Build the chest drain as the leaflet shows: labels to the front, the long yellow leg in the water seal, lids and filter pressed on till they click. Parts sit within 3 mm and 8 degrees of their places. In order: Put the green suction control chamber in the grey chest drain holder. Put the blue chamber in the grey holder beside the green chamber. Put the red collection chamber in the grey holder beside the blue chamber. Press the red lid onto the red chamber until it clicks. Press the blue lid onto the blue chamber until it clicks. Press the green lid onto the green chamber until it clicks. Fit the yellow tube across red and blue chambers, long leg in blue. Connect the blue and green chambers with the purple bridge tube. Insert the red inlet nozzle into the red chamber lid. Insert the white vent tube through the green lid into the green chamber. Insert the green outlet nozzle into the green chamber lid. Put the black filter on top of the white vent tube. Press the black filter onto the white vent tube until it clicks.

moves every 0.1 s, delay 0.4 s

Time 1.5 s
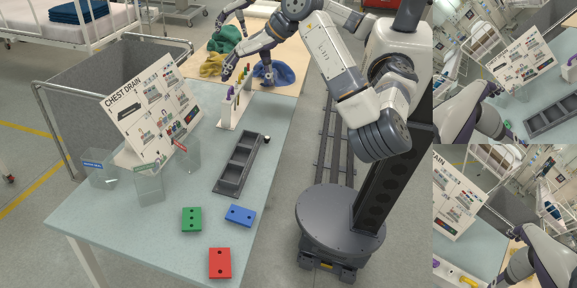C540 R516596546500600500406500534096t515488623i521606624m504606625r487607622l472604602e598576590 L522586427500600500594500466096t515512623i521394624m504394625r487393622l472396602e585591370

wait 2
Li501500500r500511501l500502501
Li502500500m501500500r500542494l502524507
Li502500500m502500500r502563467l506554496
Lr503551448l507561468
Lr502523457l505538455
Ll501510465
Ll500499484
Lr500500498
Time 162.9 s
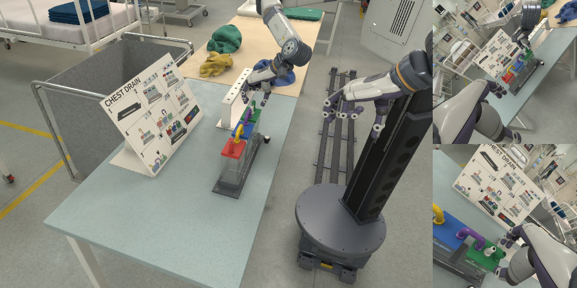C540 R535631474497600504407496536044t515517624i524576625m506577625r490540566l479539560e549564543 L574589378500600500576500436081t515502625i524405625m506405626r490460566l479462559e671538346

R525527513498530499500e499495480
R520545506500526498500e500509475
R514549499500522499500e503523475
R511552494500520500500e506536476
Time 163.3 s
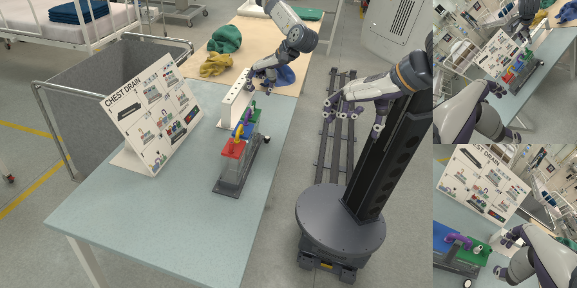C540 R541622479498600501416498554044t515517624i524576625m507577625r490540566l479539560e548557543 L574589378500600500576500436081t515502625i524405625m506405626r490460566l479462559e671538346

R508550492500519500500
R507547491500517500500
R504540489500515500500
R503533489500513500500
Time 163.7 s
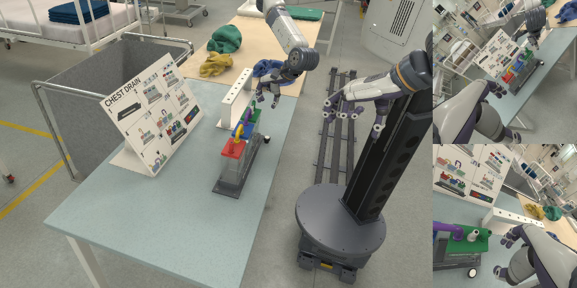C540 R548639480500600500440499580044t515517624i524576625m507577625r490540566l479539560e549559535 L574589378500600500576500436081t515502625i524405625m506405626r490460566l479462559e671538346

R502527490500511500500
R501521492499508500500
R500516494499506500500
R500509497
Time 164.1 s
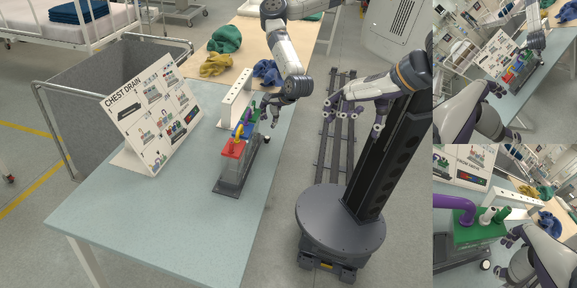C540 R550657476500600501460499592044t515517624i524576625m507577625r490540566l479539560e552574526 L574589378500600500576500436081t515502625i524405625m506405626r490460566l479462559e671538346

hold
hold
hold
R500504500t500505500i500495500m500495500
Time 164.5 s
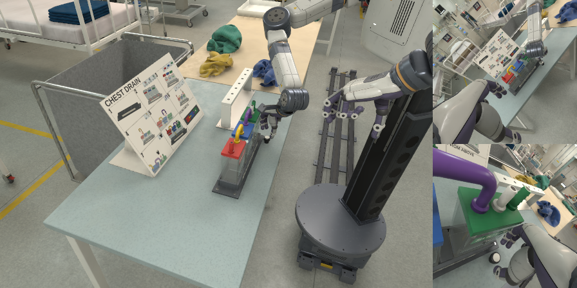C540 R551665473500600500470500596044t515517624i524576625m507577625r490540566l479539560e556581522 L574589378500600500576500436081t515502625i524405625m506405626r490460566l479462559e671538346

R500508500500501500500
R500512500i500495500m500495500
R500512500t500504500i500495500m500495500
R500512500i500495500m500495500
R500511500t500503500i500495500m500495500
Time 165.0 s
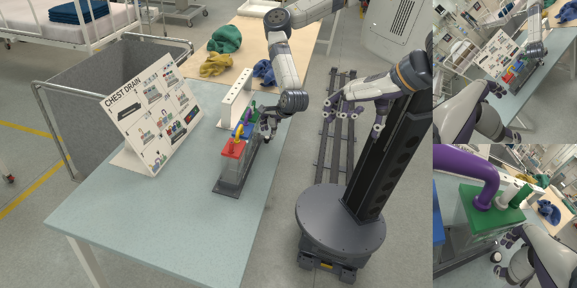C540 R551666473500600500471500596040t515519624i524574625m506574625r490540566l479539560e556582521 L574589378500600500576500436081t515502625i524405625m506405626r490460566l479462559e671538346

R500507500t500504500i500495500m500495500
Ri500495500m500495500
Rt500504500i500495500m500495500
Rt500501500i500495500m500495500
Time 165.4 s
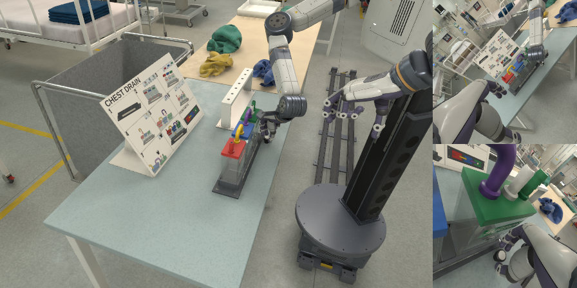C540 R551671473500600500471500596029t515524624i524567625m506568625r490540566l479539560e558585520 L574589378500600500576500436081t515502625i524405625m506405626r490460566l479462559e671538346

Rt500502499i500499499m500499499
R500500500t501509498i499498499m500497498r500500498l500500499
Rt502515496i499496498m499496497r500500497l501500497
Rt501515496i499494498m499494497
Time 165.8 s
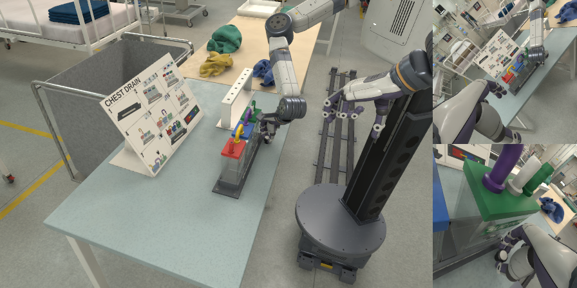C540 R551672473500600500471500596021t515526624i524562626m506563626r490540566l479539560e558586520 L574589378500600500576500436081t515502625i524405625m506405626r490460566l479462559e671538346

Ri499493498m500493498r500500497l501500497
Rt501513497r500500497
Rr500500497l500500498
Rl501499501
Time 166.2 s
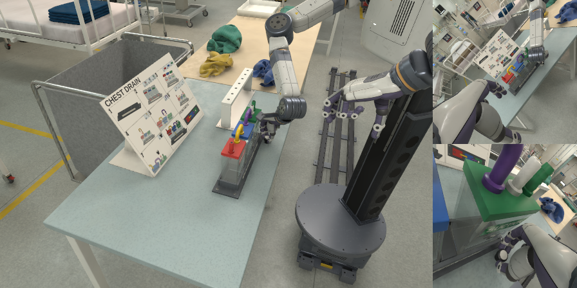C540 R551672473500600500471500596019t515528624i524562625m506562625r490540564l479539558e558586520 L574589378500600500576500436081t515502625i524405625m506405626r490460566l479462559e671538346

Rl501499501
Rm499493497
Rl501499501
hold
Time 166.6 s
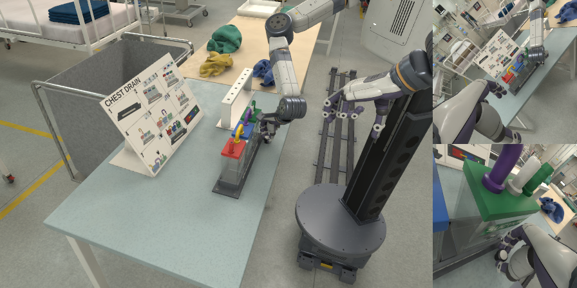C540 R551672473500600500471500596019t515528624i524562625m507562625r491540560l480539556e558586520 L574589378500600500576500436081t515502625i524405625m506405626r490460566l479462559e671538346

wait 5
R500494500
R501486500
R503476501500497500500
R507470504500493500500
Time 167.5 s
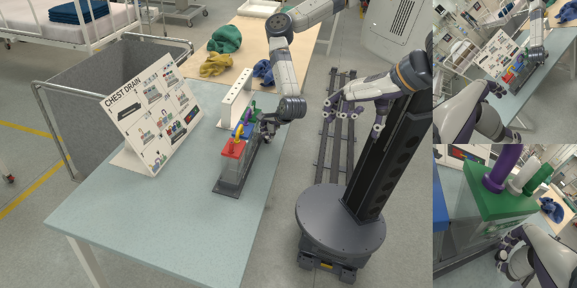C540 R551672473500600500471500596019t515528624i524562625m506562625r491540561l480538557e558586520 L574589378500600500576500436081t515502625i524405625m506405626r490460566l479462559e671538346

R513464509500484500500e487475515
R518459512500477500500e486469518
R515453512501476500500e486465518
R506450509501480500500e489466516
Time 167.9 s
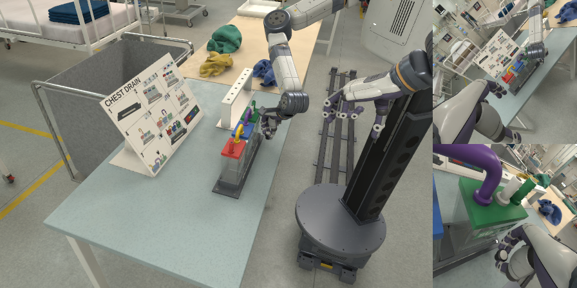C540 R552666473500600500469500595019t515528624i524562625m506562625r491540561l480538557e557584521 L574589378500600500576500436081t515502625i524405625m506405626r490460566l479462559e671538346

R495448504501486500500e490461513
R485449499500491499500e492451506
R477451495500492499500e494450505
R472455491501489500500
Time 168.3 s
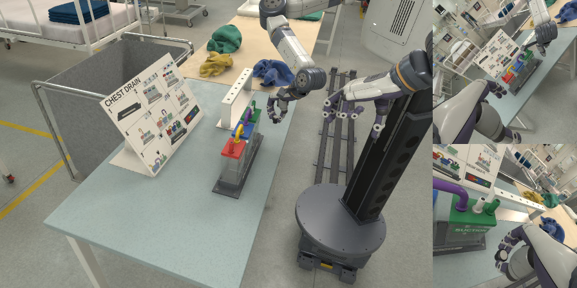C540 R557649478499600500443500582019t515528624i524562625m506562625r491540561l480538557e552572528 L575589378500600500576500436081t515502625i524405625m506405626r490460566l479462559e671538346

R466466486501482500500
R461477483501475500500
R462492483501473501500e500483508
R468502485501475501500e500492505
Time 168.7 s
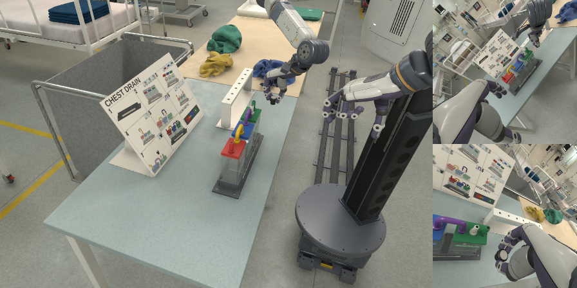C540 R551628477500600500431500573019t515528624i524562625m506562625r491540561l480538557e548554532 L574589378500600500576500436081t515502625i524405625m506405626r490460566l479462559e671538346

R479510489500483501500e500498501
R489514494500490500500e500504500
R496511497e500504499
Re500504500
